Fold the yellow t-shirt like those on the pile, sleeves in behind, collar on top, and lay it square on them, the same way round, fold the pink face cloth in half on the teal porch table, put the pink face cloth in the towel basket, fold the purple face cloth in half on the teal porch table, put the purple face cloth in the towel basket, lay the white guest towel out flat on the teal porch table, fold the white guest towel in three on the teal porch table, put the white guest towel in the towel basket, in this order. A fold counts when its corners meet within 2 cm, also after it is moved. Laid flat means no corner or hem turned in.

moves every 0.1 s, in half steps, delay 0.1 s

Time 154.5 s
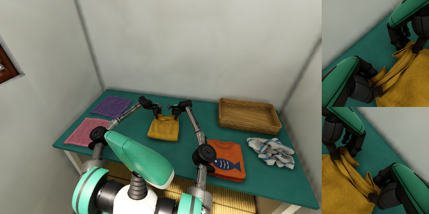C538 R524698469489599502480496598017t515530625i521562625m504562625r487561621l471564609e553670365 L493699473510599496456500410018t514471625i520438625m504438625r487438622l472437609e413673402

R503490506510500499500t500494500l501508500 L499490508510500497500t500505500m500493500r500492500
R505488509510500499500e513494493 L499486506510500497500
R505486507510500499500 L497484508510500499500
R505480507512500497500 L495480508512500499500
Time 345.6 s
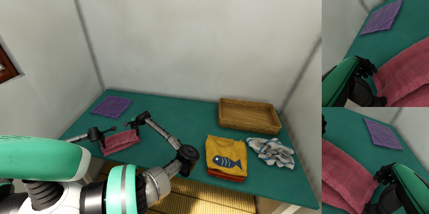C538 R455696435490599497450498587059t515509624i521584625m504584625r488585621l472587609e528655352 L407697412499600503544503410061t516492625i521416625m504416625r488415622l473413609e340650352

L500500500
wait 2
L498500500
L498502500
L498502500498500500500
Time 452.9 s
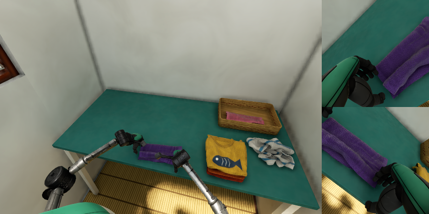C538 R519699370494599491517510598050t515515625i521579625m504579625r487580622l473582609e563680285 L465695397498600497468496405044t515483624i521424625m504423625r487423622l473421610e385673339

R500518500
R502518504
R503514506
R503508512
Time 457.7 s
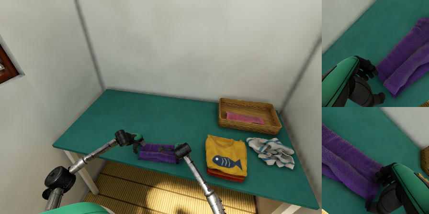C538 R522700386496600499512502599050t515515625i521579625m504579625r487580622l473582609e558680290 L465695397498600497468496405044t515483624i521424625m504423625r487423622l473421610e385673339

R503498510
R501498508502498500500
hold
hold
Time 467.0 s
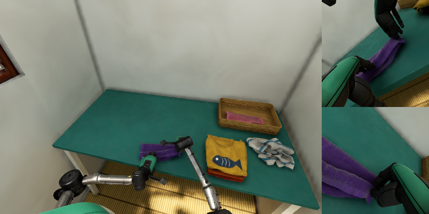C538 R524698395497600500505500600000t516544622i519560626m503558625r488552622l472554609e553676295 L491705370507594534481535408096t515511623i521398626m504396625r487396622l472397603e397683339

L516522495512494497500
L514524497514494497500
L510524503510496499500
L505520509e504502500
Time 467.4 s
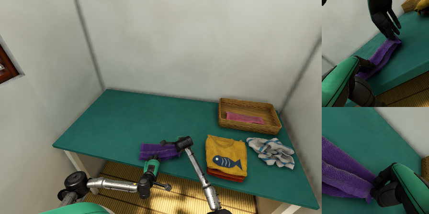C538 R524698395497600500505500600000t516544622i519560626m503558625r488552622l472554609e553676295 L493709371507591542485542411096t515511623i521398625m504396625r487396622l472397603e401686339

L505512509
L503506508
L503502506
hold
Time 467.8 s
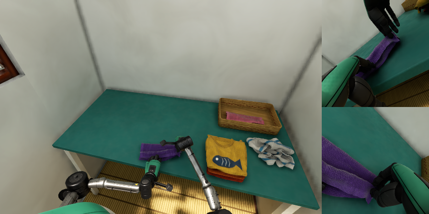C538 R524698395497600500505500600000t516544622i519560626m503558625r488552622l472554609e553676295 L494711373507591542485542411096t515511623i521398625m504396625r487396622l472397603e401686339

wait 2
L498502498
L498504498
L500506500
L500506500
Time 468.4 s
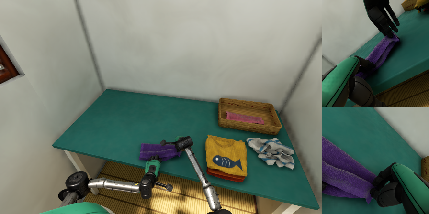C538 R524698395497600500505500600000t516544622i519560626m503558625r488552622l472554609e553676295 L494712373507591542485542411096t515511623i521398625m504396625r487396622l472397603e401686339

L500508500
L500508500
L500508500
L500508500500500500500
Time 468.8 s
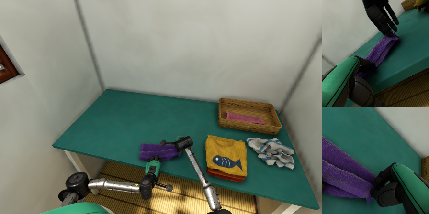C538 R524698395497600500505500600000t516544622i519560626m503558625r488552622l472554609e553676295 L494713373507590542485543411096t515511623i521397625m504395625r487396622l472397603e401687338

L500508500
Li500499500m500502501
hold
hold
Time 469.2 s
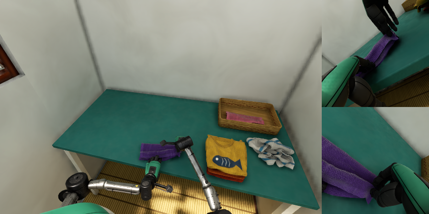C538 R524698395497600500505500600000t516544622i519560626m503558625r488552622l472554609e553676295 L494713373507590543485544411096t515511623i521394624m504394625r487395622l472397603e401687338

hold
Rt502519491i501482493m501492497 Lm501503501
Rt501513495i501486495m501494498 Li500502500
Rt501509497i501488496m501496498 Lm501504501
Rt500506498i500490497m501496499 Li500502501
R500496504t499503499i500491497m501497499
R501494508t499502500i500492498 Li500502501m500504501
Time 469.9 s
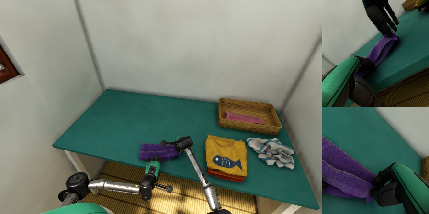C538 R524698395497600500505500600001t517543622i521560626m504558625r488552622l472554609e553676295 L494713373507590543485544411096t515511623i521395624m504394625r487395622l472397603e401687338

R501494508t499501500i500493498m500498499
R501496508t499501500 Lm500505501
R501496508r500499500l501499500 Li500502501
R501494508t499501499i499495498
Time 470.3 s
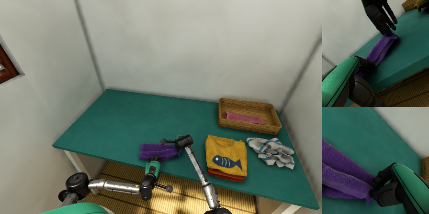C538 R524697397497600500505500600002t516541623i522558626m504557625r488552622l472554609e552675296 L494713373507590543485544411096t515511623i521395625m504395625r487395622l472397603e401687338

R501494508t499501500 Lm501505502
R501494510i499496499
R499494510
R501494508 Lm500505501
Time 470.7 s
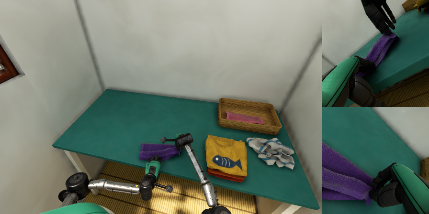C538 R524696399497600500505500600003t516539624i521557626m504557625r488551622l473553609e550674298 L494713373507590543485544411096t515511623i521396625m504395626r487395622l472397603e401687338

R501496508
R501496508
hold
R500498502
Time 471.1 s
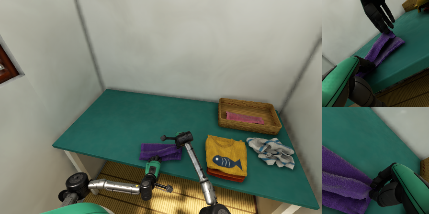C538 R524695400497600500505500600003t516539624i521557626m504557625r488551622l473553609e549673299 L494713373507590543485544411096t515511623i521397625m504395626r487395622l472397603e401687338

hold
Lm501505500
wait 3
R502500502 Li501500500m500505501
hold
hold
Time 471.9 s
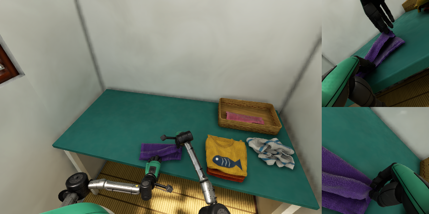C538 R524695401497600500505500600002t516540624i521557626m504556625r488551622l473553609e549672299 L494713373508590543485544411096t515511623i521396625m504395625r487395622l472397603e401687338

hold
Rt500505498i500495498m500498499
Rt501513495i500491497m500496499
Rt502522490i499486494m501493497
Rt503526488i499484494m501493497 Li500499500
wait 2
R500502498m500493497r500499500l500499500
R501504494t502526488i498484493 Lm499506501
R501506492 Li500501500
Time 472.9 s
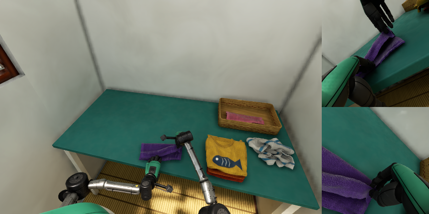C538 R524695400497600500505500600000t516541624i522556626m504555625r488551622l473552609e549673298 L494713373507590543485544411096t515511623i521395624m504395625r487395622l472397603e401687338

R499506490i499483493
R497508486m501492497r500499500
R499510484
R501512484 Li500502501
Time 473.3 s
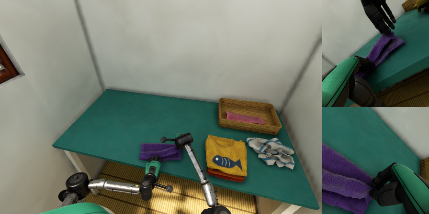C538 R524696398497600501505500600000t516541624i523556626m504555625r488550622l473552609e552675296 L494713373508590543485544411096t515511623i521395624m504395625r487395622l472397603e401687338

R499512486l500499500
R499514488
R501516494
R500518498
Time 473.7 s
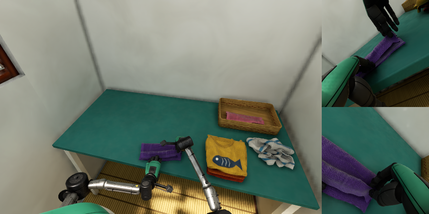C538 R524699395497600501505500600000t517541624i524556626m504555625r488549622l473551609e554677294 L494713373508590543485544411096t515511623i521396625m504395625r487395622l472397603e401687338

R500520502
R501516506e500498500 Lm500506501
R501510508
R501506508 Lm501506502
